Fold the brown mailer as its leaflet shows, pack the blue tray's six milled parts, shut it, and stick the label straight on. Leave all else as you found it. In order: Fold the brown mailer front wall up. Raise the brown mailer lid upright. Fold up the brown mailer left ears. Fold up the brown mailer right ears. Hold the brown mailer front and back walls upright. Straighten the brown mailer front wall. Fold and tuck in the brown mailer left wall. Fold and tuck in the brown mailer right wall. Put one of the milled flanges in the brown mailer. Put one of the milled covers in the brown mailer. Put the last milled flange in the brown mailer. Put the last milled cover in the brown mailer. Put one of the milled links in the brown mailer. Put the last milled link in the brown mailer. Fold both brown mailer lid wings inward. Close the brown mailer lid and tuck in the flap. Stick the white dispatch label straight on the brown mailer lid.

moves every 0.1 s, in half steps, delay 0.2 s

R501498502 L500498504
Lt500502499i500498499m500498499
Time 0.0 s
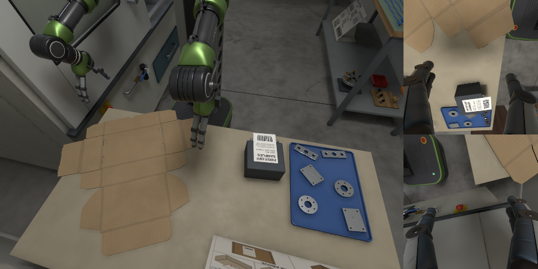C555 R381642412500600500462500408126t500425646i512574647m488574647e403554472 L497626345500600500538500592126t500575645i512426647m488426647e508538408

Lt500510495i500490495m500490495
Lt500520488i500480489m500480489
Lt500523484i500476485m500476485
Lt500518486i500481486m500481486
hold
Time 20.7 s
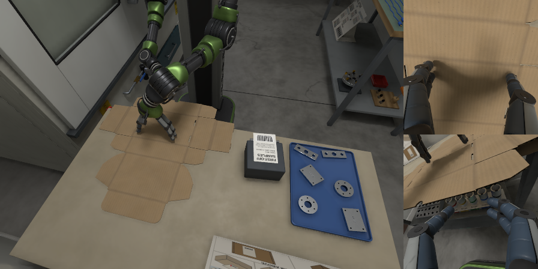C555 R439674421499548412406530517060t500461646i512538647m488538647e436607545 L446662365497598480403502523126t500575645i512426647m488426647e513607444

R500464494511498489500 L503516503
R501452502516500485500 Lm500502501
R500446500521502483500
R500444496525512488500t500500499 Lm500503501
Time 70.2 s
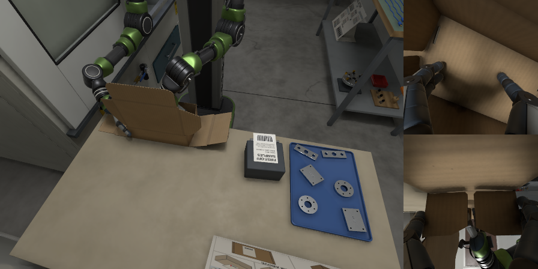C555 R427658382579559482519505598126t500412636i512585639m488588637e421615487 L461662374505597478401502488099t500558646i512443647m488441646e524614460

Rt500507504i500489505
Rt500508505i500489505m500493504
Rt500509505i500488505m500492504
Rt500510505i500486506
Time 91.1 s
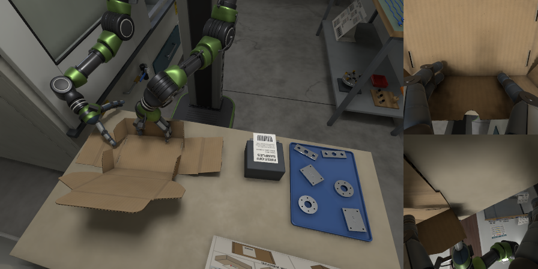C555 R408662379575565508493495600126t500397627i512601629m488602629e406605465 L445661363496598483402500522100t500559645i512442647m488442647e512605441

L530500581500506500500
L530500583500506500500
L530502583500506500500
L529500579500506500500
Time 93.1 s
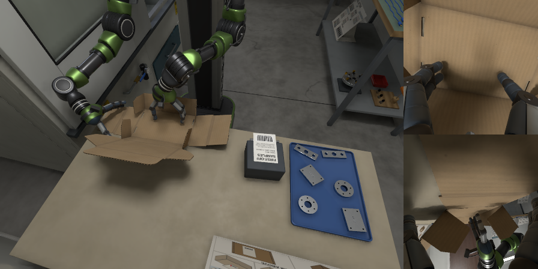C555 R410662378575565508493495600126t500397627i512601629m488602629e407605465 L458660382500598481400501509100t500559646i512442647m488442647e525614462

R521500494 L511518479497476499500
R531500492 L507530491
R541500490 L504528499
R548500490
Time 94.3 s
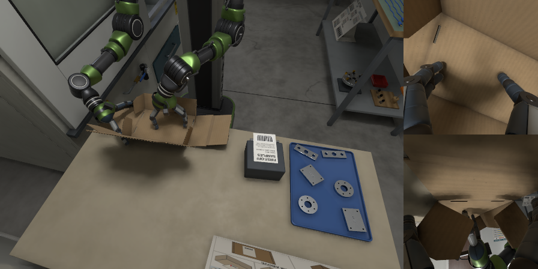C555 R422661380574568502495503600126t500396626i512601629m488602629e416611475 L460662376505598479401503487100t500559645i512442647m488441646e524614460

R511510517482502503500t500502501 Lm500502502
R512510508484506502500
R515510500487510501500t500502501 L505518502
R518508497491516499500
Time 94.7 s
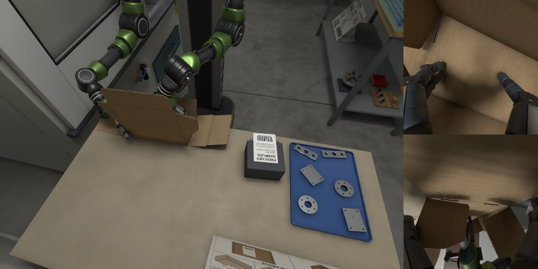C555 R424662383572569492497514599126t500398627i512601629m488602629e419613483 L460662376505598479401503487100t500559645i512442647m488441646e524614460

R521508498493520498500 Lm500503501
R523506498495522498500t500497498
R519504499497516497500t500496497
Ri500501499
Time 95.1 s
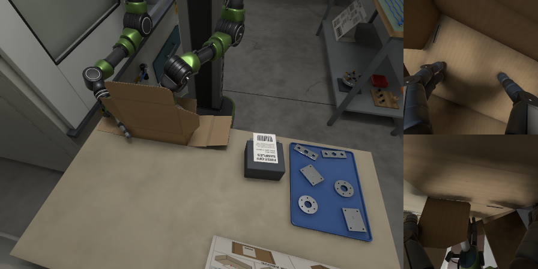C555 R426663382571567480508520598126t500400629i512601629m488602629e422615489 L460662376505598479401503487100t500559645i512442647m488441647e524614460

hold
Ri500502499
Rt500501501 Lt500501501
R504500499502500499500i500495503 Lm500504501
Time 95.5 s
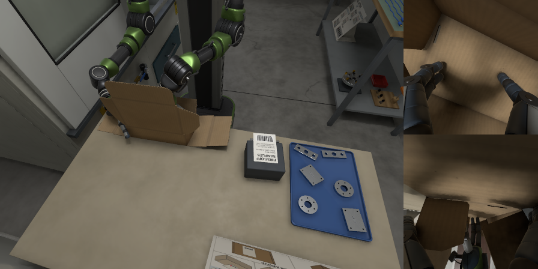C555 R427664382571566476514521597126t500395625i512602629m488602628e423615491 L460662376505598479401503487100t500559645i512442647m488441647e524614460

R504492500506500493500t500502502i500497502m500499501
R504484500514498486500t500506505m500496503
R504472500516500476500i500499501 Lm500503501
R503464501518504469500m500496503 Lt500496500i500503500m500504501
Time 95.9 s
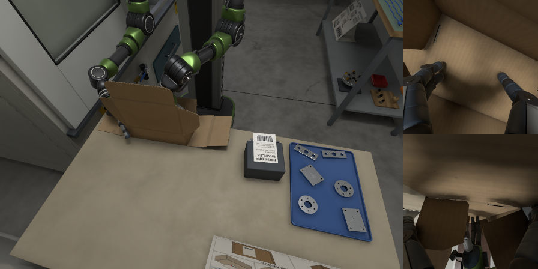C555 R427663382573565477514518597126t500396626i512600630m488603628e423615490 L460662376505598479401502487100t500559646i512442647m488442647e524614460

R501464502516504464500i500497502m500497503 Lt500492501i500506501m500507501
R496470501514504464500m500496503 Lt500490501i500508501m500510501
R492478501510502470500 Lt500492501i500504500m500508501
R492486501508502477500t500502501i500499501 Lt500494501i500500499m500506501
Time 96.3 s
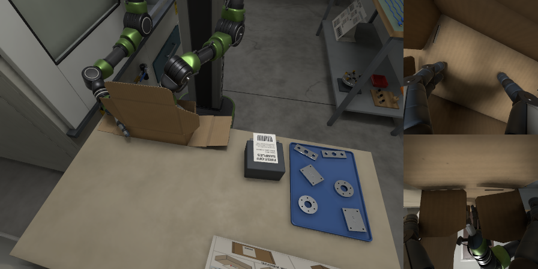C555 R427657383585549482518504598126t500400629i512598632m488600631e420614486 L460662376505598479401502487097t500558646i512447648m488441646e524614460

R494492500t500504503i500499501 Lt500496500i500497499m500505501
R497496499502500495500i500498501m500498501 Lt500497500i500496500
R500498500t500503502i500498501 Lt500498500m500504501
Rm500497502 Lt500498501i500497500m500503501
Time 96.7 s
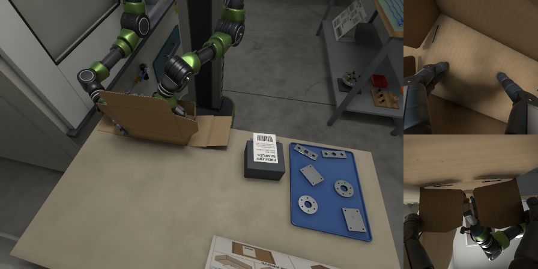C555 R426655383590541483519499598126t500403631i512596633m488597632e418614484 L460662376505598479401502487098t500558645i512447647m488441646e524614460

Ri500499501m500497502 Lt500499501
Rt500503501i500498501m500496502
Rt500503502 Li500499500m500502501
Rt500503502i500498501m500497502
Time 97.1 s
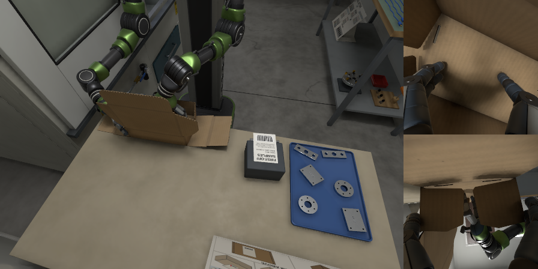C555 R426655383590541483519499598126t500404632i512595634m488596633e418614484 L460662376505598479401502487099t500559645i512444647m488441646e524614460

Rt500504503i500497502m500496503 Li500499500
R502502499 Lt500499500
R504502499t500503502
R504502499t500504502i500497501m500495502
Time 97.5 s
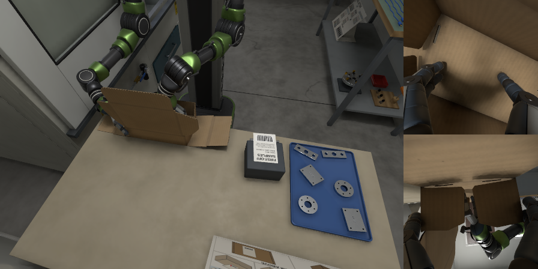C555 R426655383590541483519499598126t500407633i512591636m488593634e418614484 L460662376505598479401502487100t500559645i512443647m488441646e524614460

Rm500495503
Rt500504503i500498501m500495503
Rt500504503i500498501
Rm500495503
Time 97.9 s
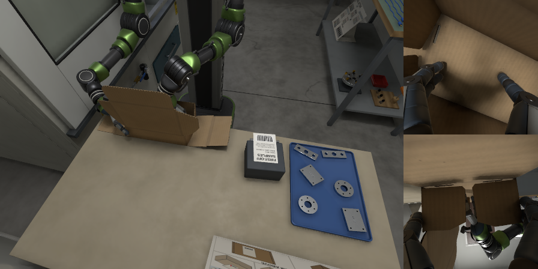C555 R426655383590541483519499598126t500408634i512588637m488591635e418614484 L460662376505598479401502487100t500559645i512443647m488441646e524614460

hold
hold
hold
R506502500t500501500i500501499m500498501
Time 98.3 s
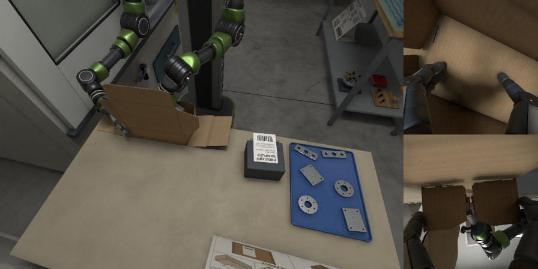C555 R426655383590541483519499598126t500409635i512587638m488589636e418614484 L460662376505598479401502487100t500559645i512443647m488441646e524614460

R510502498
Ri500502499
R508500499t500501501i500501500 L505516502
Rt500503503i500499501m500497502 L505506502
L505496502
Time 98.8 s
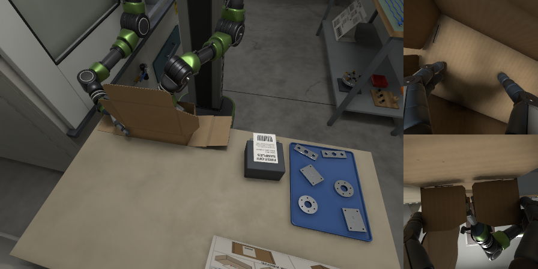C555 R426655383590541483519499598126t500408634i512589637m488590636e418614484 L460662376505598479401502487100t500559645i512443647m488441646e524614460

L505486502
Rt500502501 L503476503
L501478504t500501500i500499499m500499500
Ri500501500 Lm500499500
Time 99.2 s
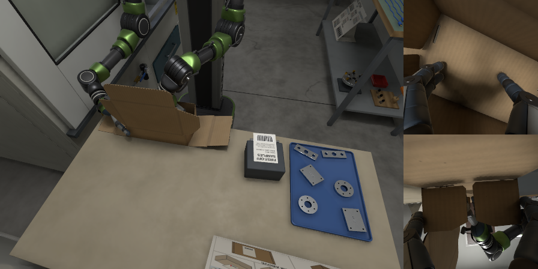C555 R427655382590541483519499598126t500409635i512588637m488590636e419614484 L460661375506598479401503487098t500558645i512443647m488442646e524614460

Rm500498501 Li500499500
hold
Rt500501501m500499501
hold
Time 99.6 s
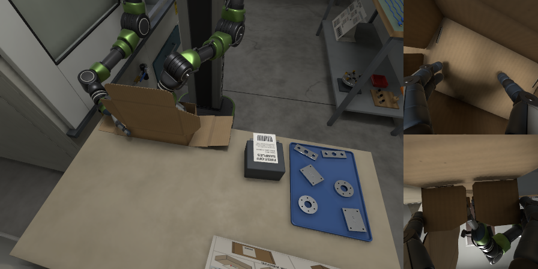C555 R427655382590541483519499598126t500409635i512589637m488589636e419614485 L460659376506598479401503487100t500559645i512442647m488442647e524614461

hold
R501498502
R500498504
hold
R501498502
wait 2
L504456500t500491500i500508500m500509500
L510412498t500487500i500512500m500512500
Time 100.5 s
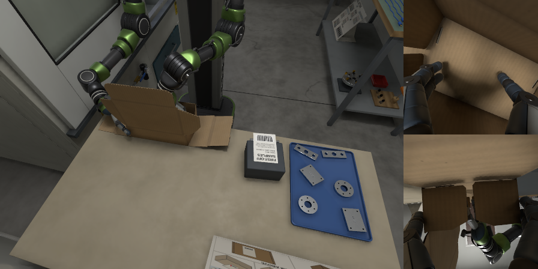C555 R427655383590541483519499598126t500409635i512589637m488590637e419614485 L460659376506598479401503487100t500559645i512442647m488442647e524614460

L519380499t500487500i500512500m500512500
L530382501501500502500t500488500i500512500m500512500
L557404497507496506500t500488500i500512500m500512500
L586434490513490512500t500488500i500512500m500512500
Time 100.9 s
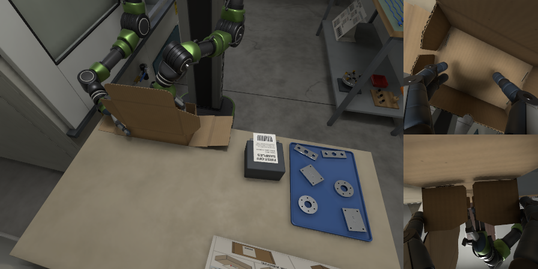C555 R427655383590541483519499598126t500409635i512589637m488590637e419614485 L462644375505598479401502487075t500546645i512454647m488454647e523613458

L609470483519484521500t500499500i500502500m500502500
L622494482519480527500t500492499i500506499m500506499
L627510484520476533500t500497500i500504500m500503500
L629512488518472536500t500496500i500505500m500505500
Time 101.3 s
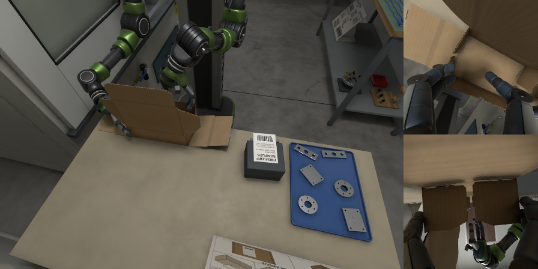C555 R427655383590541483519499598126t500409635i512589637m488590637e419614485 L475633374499599485402496482054t500535645i512464647m488464647e526614457

L628514492518470540500t500494499i500505499m500505499
L630512496515468544500t500483496i500513498m500513498
L630510502514464546500t500496500i500503500m500503500
L629510505516460545500t500506502i500497501m500497501
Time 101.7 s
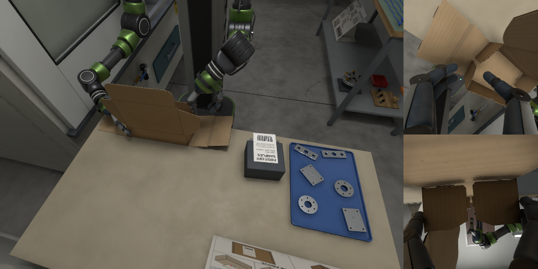C555 R427655383590541483519499598126t500409635i512589637m488590637e419614485 L500636371475597496410475463041t500528645i512470646m488470646e536615462

L623518507524456544500
L614532506536456542500t500506501
L589556502550458534500
L559580496557466525500
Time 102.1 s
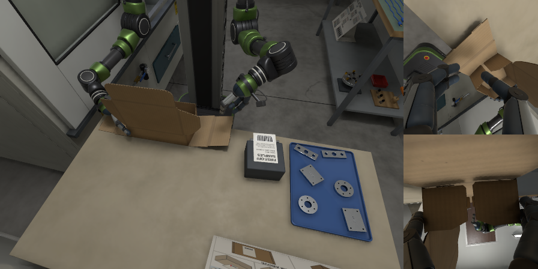C555 R427655383590541483519499598126t500409635i512589637m488590637e419614485 L522638371449586498433459438042t500530646i512471646m488471646e541615465

L524602495549476515500
L501606497533486508500
L494576500516492502500
L495538504
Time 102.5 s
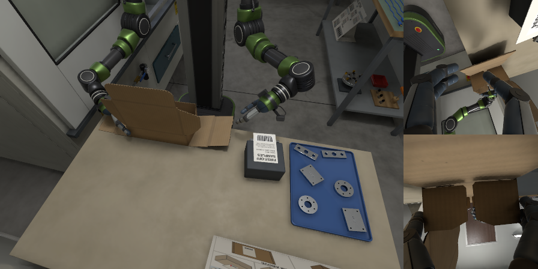C555 R427655382590541483519499598126t500409635i512589637m488590637e419614485 L532653370435575512453473416044t500531646i512470647m488470646e544614459

hold
L499500503
hold
L500498500500500500500
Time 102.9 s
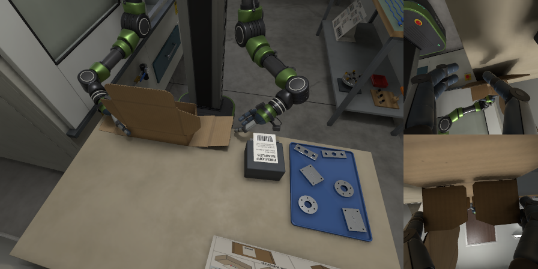C555 R427655383590541483519499598126t500409635i512589637m488590637e419614485 L531660371435574514455477414044t500531646i512470647m488470646e544614458

hold
L491498504
L473498508
L467494509495502498500
